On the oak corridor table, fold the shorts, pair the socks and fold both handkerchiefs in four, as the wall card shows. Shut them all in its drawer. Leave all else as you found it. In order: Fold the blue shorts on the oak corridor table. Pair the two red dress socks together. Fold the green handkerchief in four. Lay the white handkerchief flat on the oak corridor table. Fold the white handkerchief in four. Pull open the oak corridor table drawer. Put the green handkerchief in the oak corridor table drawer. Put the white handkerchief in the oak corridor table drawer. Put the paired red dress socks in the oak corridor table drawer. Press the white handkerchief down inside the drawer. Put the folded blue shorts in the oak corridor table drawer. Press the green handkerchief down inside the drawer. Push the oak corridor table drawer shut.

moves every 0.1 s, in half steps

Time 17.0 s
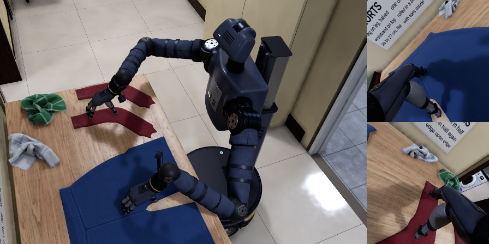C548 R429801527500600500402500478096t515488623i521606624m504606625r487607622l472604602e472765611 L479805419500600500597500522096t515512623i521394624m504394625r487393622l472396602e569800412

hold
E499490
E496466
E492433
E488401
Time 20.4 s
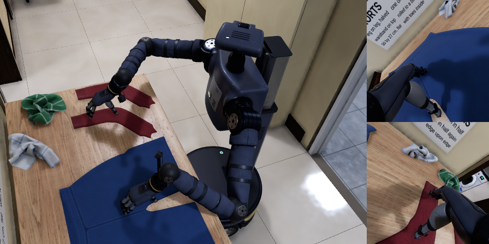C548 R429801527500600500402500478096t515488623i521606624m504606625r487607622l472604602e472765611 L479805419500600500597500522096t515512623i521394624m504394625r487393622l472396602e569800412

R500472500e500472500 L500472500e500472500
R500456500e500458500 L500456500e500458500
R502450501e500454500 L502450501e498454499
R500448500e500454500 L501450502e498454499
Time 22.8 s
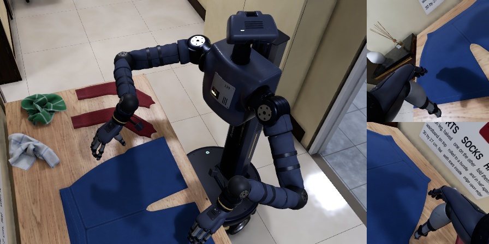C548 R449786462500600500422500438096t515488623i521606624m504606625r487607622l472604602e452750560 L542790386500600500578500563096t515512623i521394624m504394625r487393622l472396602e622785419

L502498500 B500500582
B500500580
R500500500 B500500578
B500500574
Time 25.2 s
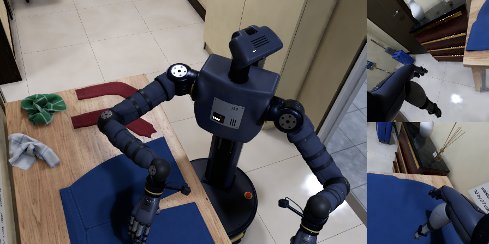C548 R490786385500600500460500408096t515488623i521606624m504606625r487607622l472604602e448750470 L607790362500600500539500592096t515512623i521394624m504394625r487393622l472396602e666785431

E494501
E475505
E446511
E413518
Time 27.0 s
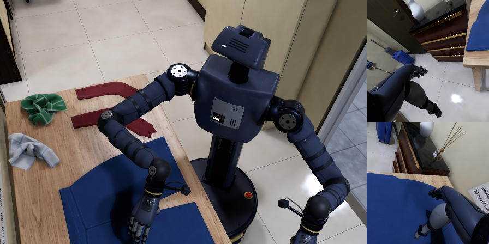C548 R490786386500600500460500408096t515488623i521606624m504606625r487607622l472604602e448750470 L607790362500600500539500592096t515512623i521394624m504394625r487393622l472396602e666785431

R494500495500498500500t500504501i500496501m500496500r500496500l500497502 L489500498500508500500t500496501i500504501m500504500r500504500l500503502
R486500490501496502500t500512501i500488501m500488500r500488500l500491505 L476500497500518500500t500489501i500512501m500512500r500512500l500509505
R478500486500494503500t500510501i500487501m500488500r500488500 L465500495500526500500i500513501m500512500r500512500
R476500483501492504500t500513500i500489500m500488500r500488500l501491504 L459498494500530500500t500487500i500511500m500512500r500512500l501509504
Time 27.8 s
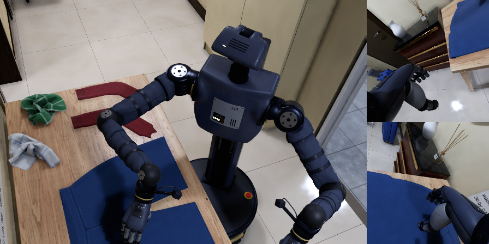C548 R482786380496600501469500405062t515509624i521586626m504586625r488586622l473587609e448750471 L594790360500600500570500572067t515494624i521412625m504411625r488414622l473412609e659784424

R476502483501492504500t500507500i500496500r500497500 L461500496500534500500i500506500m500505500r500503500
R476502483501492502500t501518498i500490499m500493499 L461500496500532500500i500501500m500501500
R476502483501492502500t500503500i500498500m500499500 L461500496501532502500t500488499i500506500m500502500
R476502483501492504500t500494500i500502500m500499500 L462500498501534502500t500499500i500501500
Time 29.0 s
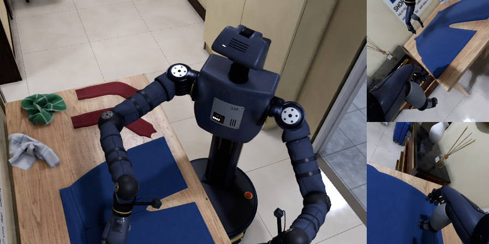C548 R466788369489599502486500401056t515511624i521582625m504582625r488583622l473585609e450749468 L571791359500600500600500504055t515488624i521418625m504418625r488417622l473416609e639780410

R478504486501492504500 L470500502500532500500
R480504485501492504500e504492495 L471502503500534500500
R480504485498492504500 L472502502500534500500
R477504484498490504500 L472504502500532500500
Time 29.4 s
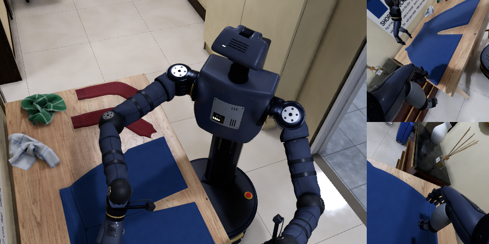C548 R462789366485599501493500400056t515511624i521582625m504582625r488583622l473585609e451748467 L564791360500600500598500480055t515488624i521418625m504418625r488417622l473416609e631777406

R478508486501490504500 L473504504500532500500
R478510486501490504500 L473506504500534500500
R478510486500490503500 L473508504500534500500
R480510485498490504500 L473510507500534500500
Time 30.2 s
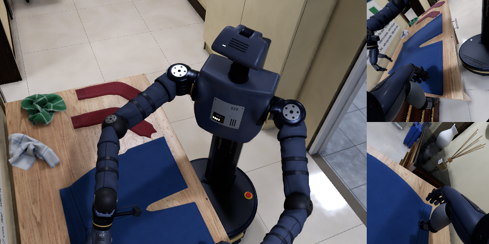C548 R452793360480598498508500400056t515511624i521582625m504582625r488583622l473585609e454749464 L553795362500600500576500435055t515488624i521418625m504418625r488417622l473416609e616769401

R480514485500490503500 L476516507500532500500e469476490
R481514487498490504500 L477514509500532500500e465478492
R481514487499490506500 L480514509500534500500e464476494
R481516487499490506500 L480516509500534500500e464474494
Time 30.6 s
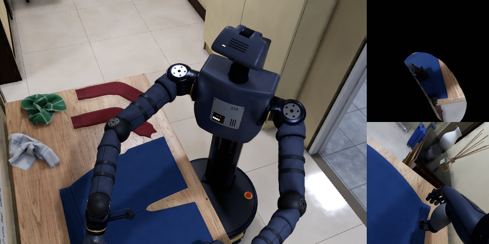C548 R448796356477597496515500401056t515511624i521582625m504582625r488583622l473585609e457750461 L548799364500600500558500418055t515488624i521418625m504418625r488417622l473416609e609764399

R483514490500492503500 L483516507500530500500
R484514491500494503500 L485512506500526500500
R488510494500494503500 L487508506500520500500
R492506496 L493506505500512500500
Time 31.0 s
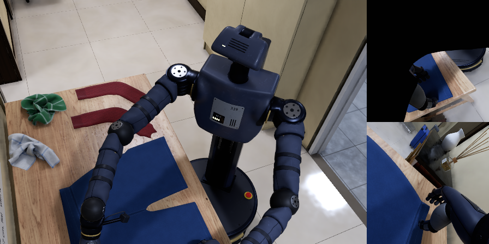C548 R444799354475597495521500402056t515511624i521582625m504582625r488583622l473585609e460751458 L545801365500600500541500409055t515488624i521418625m504418625r488417622l473416609e602761399

L498504504500506500500
hold
R500500500
hold
L500500500
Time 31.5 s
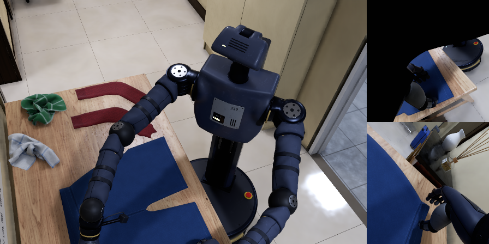C548 R444800354475597495521500402056t515511624i521582625m504582625r488583622l473585609e461751458 L544802366500600500538500408055t515488624i521418625m504418625r488417622l473416609e601761399

R500506500 L500504500
R500514500 L500510500
R498520501 L500514500
R498524501 L500518500
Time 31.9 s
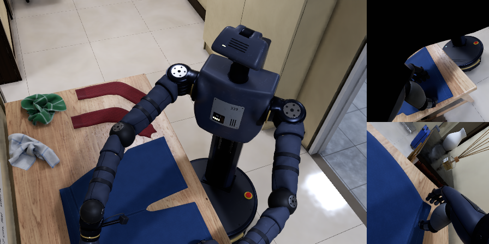C548 R444802354475597495521500402056t515511624i521582625m504582625r488583622l473585609e461752458 L544804365500600500538500408055t515488624i521418625m504418625r488417622l473416609e601762399

R497522502 L498516501
R500520503 L500514503
R500516503 L501510502
R498510501 L500508500
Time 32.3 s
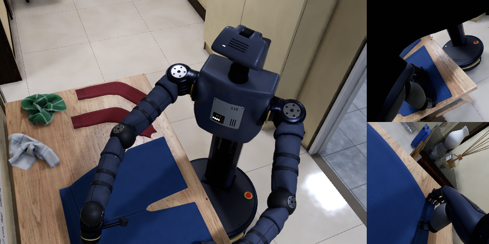C548 R443807355475597495521500402056t515511624i521582625m504582625r488583622l473585609e462754458 L544807366500600500538500408055t515488624i521418625m504418625r488417622l473416609e601763400

R499504498
R502502499500498500500
hold
hold
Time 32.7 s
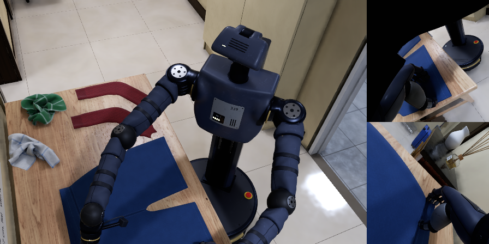C548 R443807354475597494522500402056t515511624i521582625m504582625r488583622l473585609e462755458 L544808366500600500538500408055t515488624i521418625m504418625r488417622l473416609e600763400

R498502501498500501500 L500502500
R498504501497500500500 L500504500
R500506503496500498500 L500504500
R500506503496498498500 L500504500
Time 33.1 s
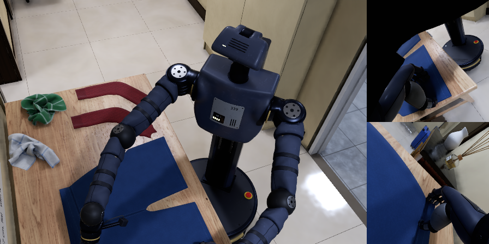C548 R443808354476597492522498402056t515511624i521582625m504582625r488583622l473585609e461755459 L544808366500600500538500408055t515488624i521418625m504418625r488417622l473416609e600763400

R498506501497498500500 L500504500
hold
Li500499500
hold
Rt500505500i500496500m500496500r500496500l500496500 Lt500496500i500504500m500504500r500504500l500504500
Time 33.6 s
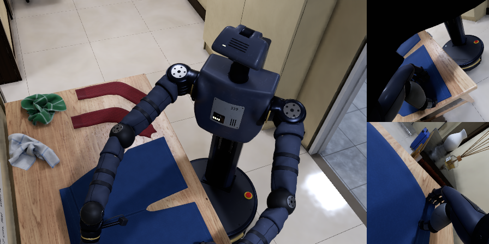C548 R443808354476597491523497403056t515511624i521582625m504582625r488583622l473585609e461756459 L544808366500600500538500408055t515488624i521418625m504418625r488417622l473416609e600763400

Rt500506500i500495500r500495500l500495500 Lt500495500i500505500m500505500r500505500l500505500
Ri500495500m500496500r500495500l500495500 Lt500495500i500505500r500505500l500505500
Ri500495500m500496500r500495500l500495500 Lt500496500i500505500m500505500r500505500l500505500
Rt500505500i500495500m500496500r500495500l500495500 Lt500496500i500505500m500505500r500505500l500505500
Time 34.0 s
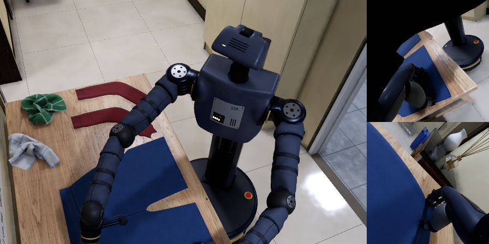C548 R443808355476597491523497403048t515513624i521576626m504576625r488577622l473577609e461756459 L544808366500600500538500408045t515483624i521423626m504423625r488423622l473423609e600763400

Ri500495500m500496500r500495500l500495500 Lt500496500i500505500m500505500r500505500l500505500
Rt501500500i500495500m500496500r500495500l500495500 Lt500496500i500505500m500505500r500505500l500505500
Ri500494500m500496500r500495500l500495500 Lt500496500i500506500m500505500r500505500l500505500
Ri500494500m500496500r500495500l500495500 Lt500496500i500506500m500505500r500505500l500505500
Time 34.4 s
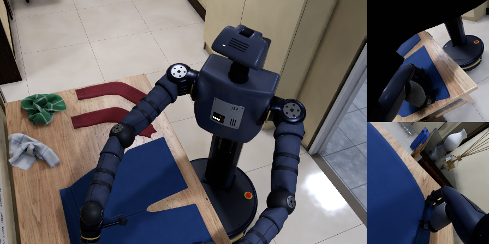C548 R443808355476597491523497403043t515513624i521570626m504572625r488570622l473571609e461756459 L544808366500600500538500408036t515479624i521427626m504428626r488430622l473429609e600763400

Ri500494500m500496500r500495500l500495500 Lt500496500i500506500m500505500r500505500l500505500
Ri500494499m500496500r500495500l500495500 Lt500495500i500507500m500506500r500505500l500505500
Ri500493499m500496500r500495500l500495500 Lt500495500i500507500m500506500r500505500l500505500
Ri500494500m500496500r500495500l500495500 Lt500495500i501508500m500506500r500505500l500505500
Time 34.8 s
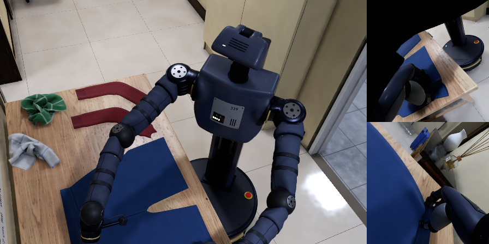C548 R443808355476597491523497403037t515513624i521563625m504567625r488564622l473565609e461756459 L544808366500600500538501408026t515474625i520433626m504434626r488436622l472435609e600763400

Rm500496500r500495500l500495500 Lt500495500i501508499m500506499r500505500l500505500
Ri500495500m500496500r500494500l500495500 Lt500495500i500509499m500506500r500505500l500505500
Ri500494499m500496500r500494500l500495500 Lt500495500i500509499m500506500r500505500l500505500
Ri500494499m500495500r500494500l500495500 Lt500495500i500508499m500505500r500505500l500505500
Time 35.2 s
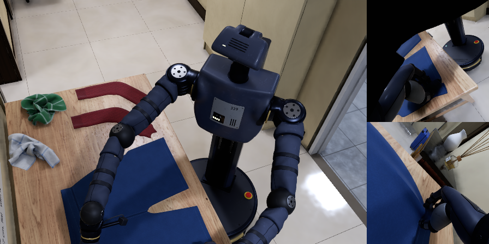C548 R443808354476597491523496403032t515513624i521558625m504562625r488557622l472558609e461756459 L544808366500600500538500408013t515468625i521440626m504441626r488442622l472442609e600763400

Ri500495500m500496500r500494500l500495500 Lt500494499i500508499m500506499r500505500l500505500
Ri500496500m500495500r500494500l500495500 Lt500494499i500508499m500506499r500506500l500505500
Ri500495500m500495500r500494500l500495500 Lt500494500i500503499m500505500r500506500l500505500
Ri500494499m500495500r500495499l500495500 Li500502499m500505500r500506500l500505500
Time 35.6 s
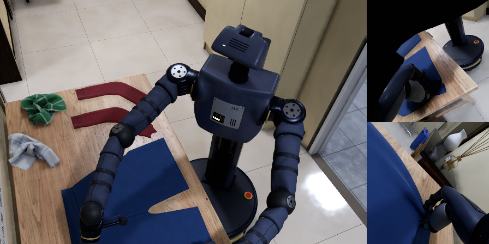C548 R443807354476597491523496403026t515513624i521553626m504556625r488550622l472552609e461756459 L544808366500600500538500408006t515465625i521443626m504446626r487449622l472448609e600763400

Ri500494499m500495500l500496500 L503506498t500493500m500506500r500505499
Ri500495499m500495500 Lt500496499m500507499
Ri500496499m500495500r500499500 Lt501488497i499506499m501504498
Rm500495500 Lt502475491i499513496m501508496
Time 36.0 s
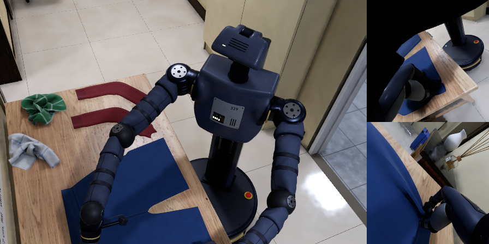C548 R443808355476597491523496403020t515514624i521548625m504550626r488547621l472549609e461756459 L544808366499600500538500408002t515463625i521445626m504447627r487451622l472451609e600763400

Rt501514499i500497499m500499499 Lt504465484i499518493m501511494
Rt502527495i499491496m500496497 Lt504465483i499519492m501512494
Rt503538490i498485493m500493496 Li497519491
Rt503534488i498485492m501491496
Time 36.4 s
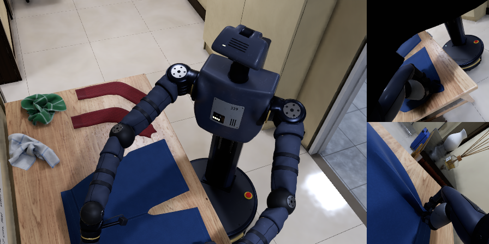C548 R443808355476597491523497403003t515528623i521545624m504547624r488547621l472549609e460756459 L544808366500600500538500408000t515459625i523446626m503448626r487452622l472451609e600763400

Rt503531489m501491497 Li499520491
Ri498485492m501491496 Li495518492
Rt504531489
R499506498t504532488 Lt505467483
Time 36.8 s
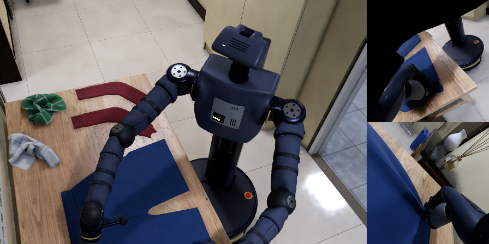C548 R443808355476597491523496403002t515530624i521547624m503546625r488547621l472549609e460756460 L544808366500600500538500408000t512459624i517445626m503448626r487452622l472451609e600763400

Li502520491
hold
Li502520491
hold
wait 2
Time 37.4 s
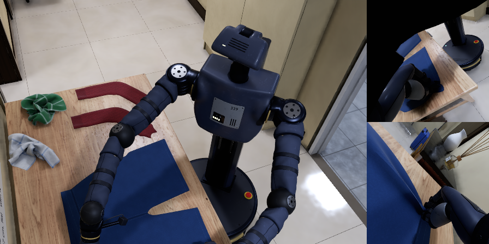C548 R443808355476597491523496403002t515530624i521547624m503546625r487547621l472549609e460756459 L544808366500600500538500408000t514459624i522446626m503448627r487452622l472451609e600763400

R498498501 L500490503
R498486504 L497472507
R496474508497498500500 L495452513e519480492
R495466511 L494438519e522466487
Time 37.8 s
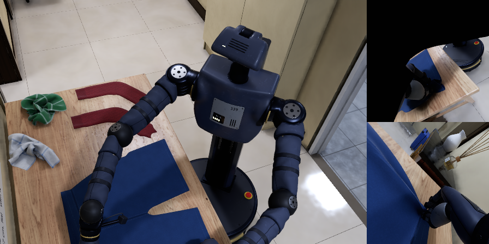C548 R443805355476597490523496403001t515530624i521547625m503546625r487547621l472549609e458755461 L543802367500600500538500408000t514459624i522446626m503447627r487452621l472451609e602762399

R495462513497498500500 L492432523e522460487
R495464513 L490434524e521458488
R493466515497498500500 L489438527e519458489
R491466516t503531487 L489438530e513462491
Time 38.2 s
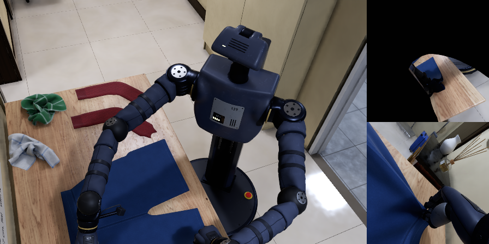C548 R442798358476596488525494403001t515531624i521547625m503546625r487547621l472549609e453753465 L541788372500600500538500408000t514459624i522446626m503447627r487452621l472451609e607753396

R491466519499498498500 L489440532e508472494
R492468520499498498500 L487442534e507470495
R490470521497498500500 L485444535e507464495
R490470521497498500500 L485444538
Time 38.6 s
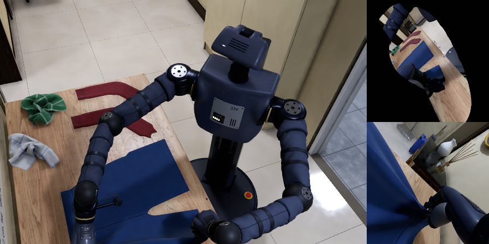C548 R440791362477596486526493404001t515531624i521547625m503546625r487547621l472549609e449751470 L539776379500600500538500408000t514459624i522446626m503447627r487452621l472451609e608746395

R490470524499498498500 L483446541
R490472524499498498500 L482448544
R488474525497498500500 L482450547
R490474527497498500500 L480454548
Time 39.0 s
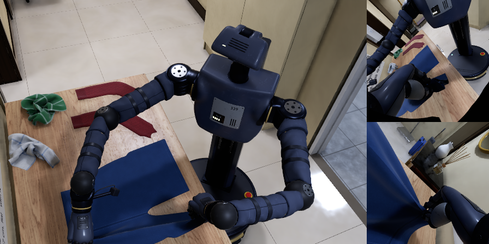C548 R438785367478596484527491404001t515531624i521547625m503546625r487547621l472549609e444750476 L535765389500600500538500408000t514459624i522446626m503447627r487452621l472451609e607742395

R489476530499496498500e479488529 L478456549
R489478530499496498500 L480458551
R486480529497498500500 L479464554e490480500
R487482531 L477468555
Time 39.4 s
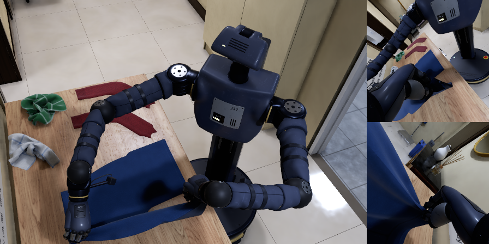C548 R435780373479596482529489405001t515531624i521547625m502546625r487547621l472549609e440748482 L530756400500600500538500408000t514459624i522446626m503447627r487452621l472451609e605738395

R487484531499498498500 L480472551
R488488525 L482478547
R491492519500498500500 L485484535
R495494513 L490490524
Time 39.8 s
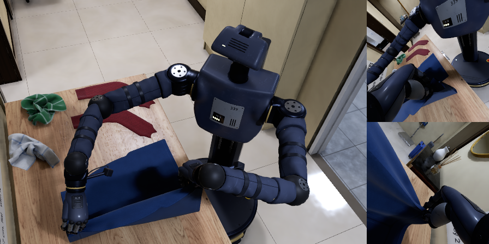C548 R433777379479596481530488405001t515531624i521547625m502546625r487547621l472549609e437748488 L526751409500600500538500408000t514459624i522446626m503447627r487452621l472451609e602736395

hold
R500498503 L501498504
hold
L500500500
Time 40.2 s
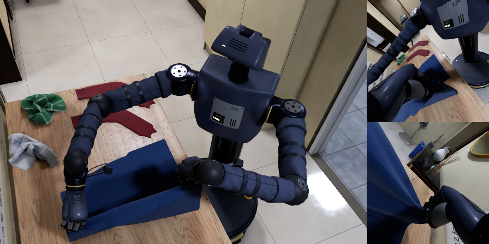C548 R433777380479596481530488405001t515531624i521547625m502546625r487547621l472549609e437747489 L526750411500600500538500408000t514459624i522446626m503447627r487452621l472451609e601736395

hold
hold
R500500500
hold
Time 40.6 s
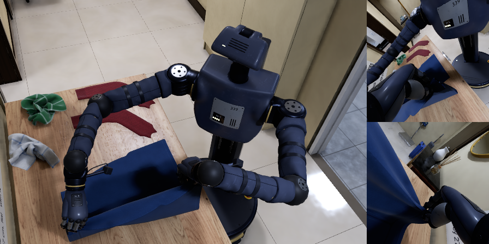C548 R433777380479596481530488405001t515531624i521547625m502546625r487547621l472549609e437747489 L526751411500600500538500408000t514459624i522446626m503447627r487452621l472451609e601736395

hold
hold
hold
R497496510497500500500 L494494516
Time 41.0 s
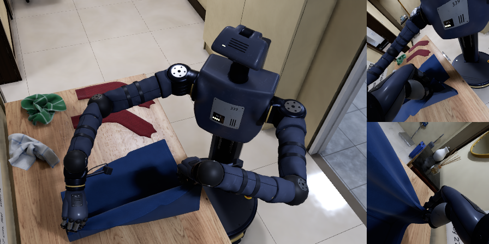C548 R433777380479596481530488405001t515531624i521547625m502546625r487547621l472549609e437747489 L525751411500600500538500408000t514459624i522446626m503447627r487452621l472451609e601736395

R492494520 L485490535
R487492531497498500500 L479488554
R484492536 L476488563
R484496536497496500500 L473494566
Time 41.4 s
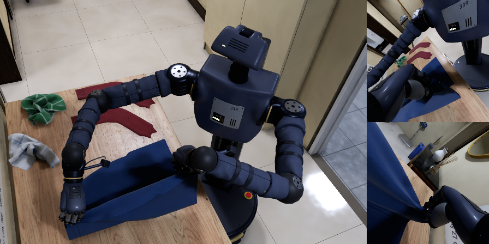C548 R430775386480596479531486406001t515531624i521547625m502546625r487547621l472549609e435748495 L521748423500600500538500408000t514459624i522446626m503447627r487452621l472451609e597735396

R485500538 L473500566e473492507
R483502539499498498500 L473506566
R485502538497498500500 L473508566
R486506536497498500500 L473512566
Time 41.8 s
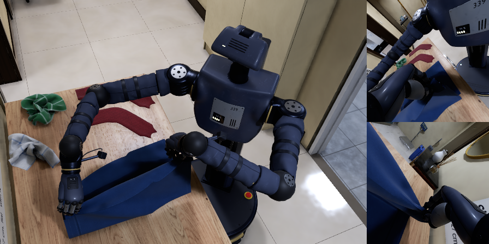C548 R427776394481595477533484407001t515531624i521547625m502546625r487547621l472549609e432749503 L515750437500600500538500408000t514459624i522446626m503447627r487453621l472451609e591734398

R485508535499498498500 L474518564
R485510535499496498500 L475524562
R485514535497496500500 L476530560
R487518534497498500500 L477534558
